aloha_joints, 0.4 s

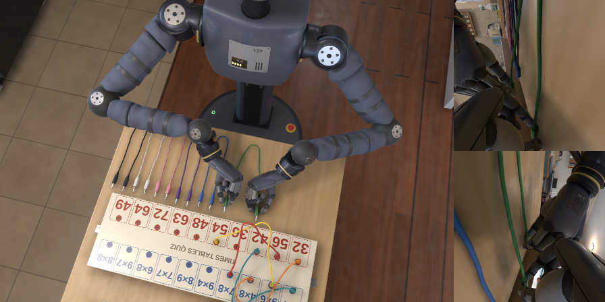R joints 68 35 -83 123 20 -50 -5, 521 24 32, 82 5 -57, -2 100 6, 1, tips 14 35 125, 16 57 126, 7 45 65, -10 42 59, -21 41 53. L joints 29 48 -41 129 34 -48 -39, 522 118 12, 82 4 -57, -9 100 -5, 9, tips 14 -30 124, 15 -64 125, 6 -44 75, -10 -40 66, -22 -39 59. Torso joints 645. Base. Camera 854 120 1291, -36 -10 -93, -23 97 -1
[0.506, 0.836, -0.718, 2.255, 0.592, -0.843, -0.677, 0.09, 0.014, -0.030, 0.124, 0.015, -0.064, 0.125, 0.006, -0.044, 0.075, -0.010, -0.040, 0.066, -0.022, -0.039, 0.059, 1.194, 0.608, -1.457, 2.141, 0.357, -0.869, -0.088, 0.01, 0.014, 0.035, 0.125, 0.016, 0.057, 0.126, 0.007, 0.045, 0.065, -0.010, 0.042, 0.059, -0.021, 0.041, 0.053, 0.645, 0.000, 0.000, 0.000]

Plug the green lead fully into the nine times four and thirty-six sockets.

[0.499, 0.835, -0.721, 2.249, 0.586, -0.833, -0.680, 0.09, 0.016, -0.030, 0.124, 0.015, -0.064, 0.125, 0.006, -0.044, 0.075, -0.010, -0.040, 0.066, -0.021, -0.040, 0.059, 1.194, 0.608, -1.457, 2.139, 0.358, -0.867, -0.089, 0.00, 0.015, 0.042, 0.123, 0.017, 0.050, 0.124, 0.006, 0.045, 0.065, -0.010, 0.042, 0.059, -0.021, 0.041, 0.053, 0.645, 0.000, 0.000, 0.000]
